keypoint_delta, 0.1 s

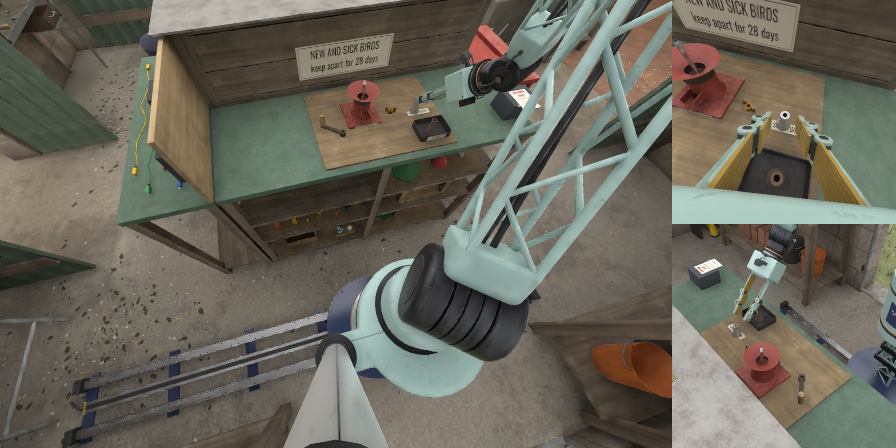R 362 598 820, -28 72 64, 92 1 39, 48. Camera 703, 0 91 42, 100 0 0

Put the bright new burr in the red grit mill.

R490508526499498501498498503
